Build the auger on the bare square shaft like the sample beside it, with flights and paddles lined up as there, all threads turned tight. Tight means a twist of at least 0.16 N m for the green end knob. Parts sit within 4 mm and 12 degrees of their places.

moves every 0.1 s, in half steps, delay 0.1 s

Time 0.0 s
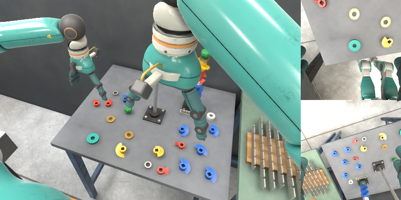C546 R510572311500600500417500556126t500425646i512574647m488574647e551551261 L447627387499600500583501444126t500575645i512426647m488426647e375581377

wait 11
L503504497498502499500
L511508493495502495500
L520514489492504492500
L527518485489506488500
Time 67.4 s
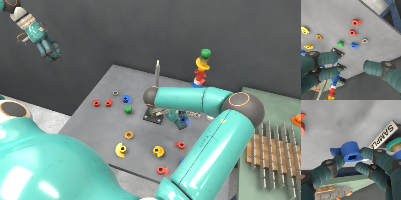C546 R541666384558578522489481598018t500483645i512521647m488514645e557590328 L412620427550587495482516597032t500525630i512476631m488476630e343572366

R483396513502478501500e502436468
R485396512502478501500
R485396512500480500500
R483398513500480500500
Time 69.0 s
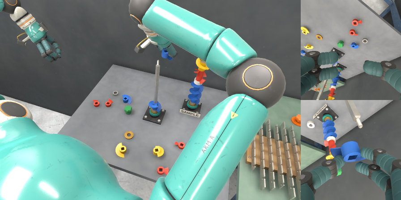C546 R517596403534579551438478575018t500483645i512521647m488514645e547558317 L412620427550587495482516597032t500525630i512476631m488476630e343572366

R474512519502492500500
R490506509
hold
hold
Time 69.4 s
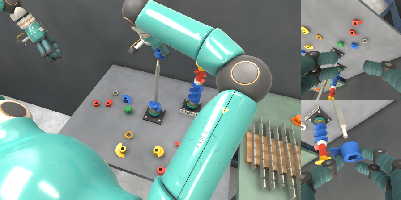C546 R513598407532579553435478572018t500483645i512521647m488514645e544560321 L412620427550587495483516597032t500525630i512476631m488476630e343572366

hold
R500516498500500502500e503500497
R501532498
R502538500499502502500
R502540500
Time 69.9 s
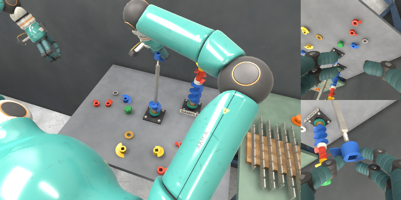C546 R513601406531579553435477572018t500483645i512521647m488514645e545561321 L412620427550587495483516597032t500525630i512476631m488476630e343572366

R500540500500500500500
R500540500
R500548500
R500558500
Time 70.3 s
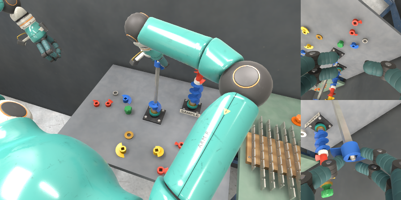C546 R513610406531579553436477573018t500483645i512521647m488514645e547564323 L412620427550587495482516597032t500525630i512476631m488476630e343572366

R500574500e507524513
R500588500e506528515
R500600498t500506498i500488496m500499500
R500604498
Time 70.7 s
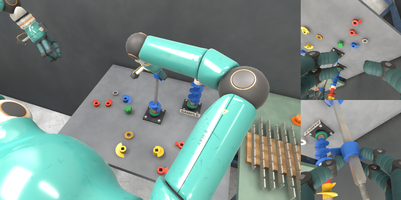C546 R513625407531579553436477573018t500483645i512521647m488514645e549570325 L412620427550587495482516597032t500525630i512476631m488476630e343572366

R500602498
R500600498e502546522
R500590498
R500576498
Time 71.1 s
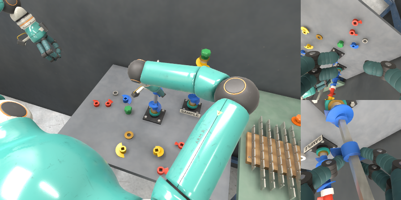C546 R513650406531579553435477573018t500483645i512521647m488514645e550582331 L412620427550587495482516597032t500525630i512476631m488476630e343572366

R500554498
R500534498t500505498i500491497
R500516498t500502500i500497500m500499500
Rt500499500i500501500m500501500
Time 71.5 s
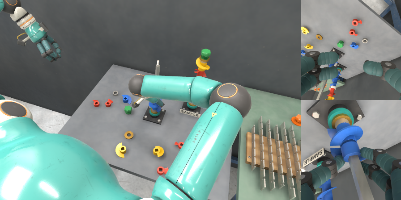C546 R513660406531579553435477573018t500483645i512521647m488514645e550587333 L412620427550587495482516597032t500525630i512476631m488476630e343572366

Rt500497500i500502500m500502500
Rt500496500i500503500m500503500
Rt500495500i500504500m500504500
Rt500493500i500502499m500506500
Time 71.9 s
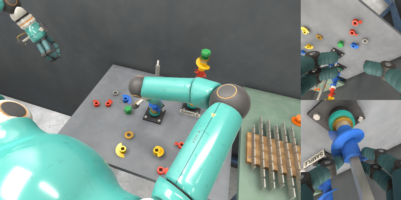C546 R513661406531579553435477573022t500481645i512524647m488517646e550588333 L412620427550587495482516597032t500525630i512476631m488476630e343572366

Rt500493500i500500499
Rt500494501m500504501
Ri500499500
Rt500500501m500502501
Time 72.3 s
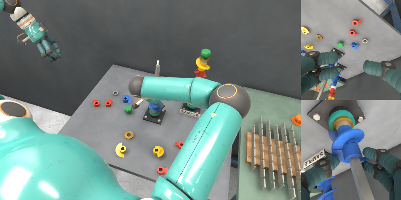C546 R513660406531579553435477573033t500473645i512525647m488522646e550588333 L412620427550587495482516597032t500525630i512476631m488476630e343572366

Rt500502500
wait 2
R496490499
R490480494
R480470487
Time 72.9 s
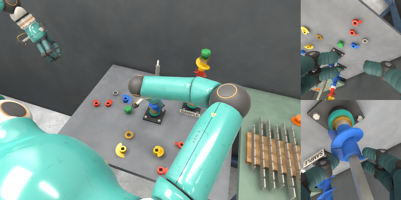C546 R512659406531579553435477573033t500474646i512525647m488524647e550587333 L412620427550587495482516597032t500525630i512476631m488476630e343572366

R467462477e484470500
R450456467e474462503
R438454460t500501500m500499500e467464506
R444464461498506500500i500499500e463470509
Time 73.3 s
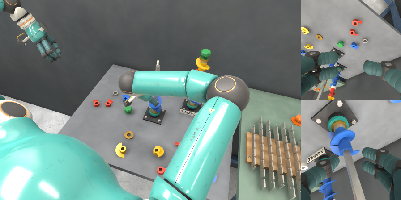C546 R504651401531579553435477573033t500474646i512525647m488524647e547581333 L412620427550587495483516597032t500525630i512476631m488476630e343572366

R459476467498514500500t500501500
R471488468498528500500i500499500
R480492464498542500500
R489494457498550500500
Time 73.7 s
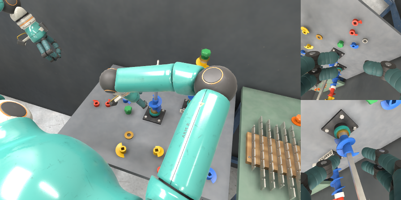C546 R495646393538580547447477582031t500475646i512524647m488523647e539576336 L412620427550587495482516597032t500525630i512476631m488476630e343572366

R494496452498554500500
R498498451498556500500
R502502452496556501500e469498510
R507504453496556501500e474490504
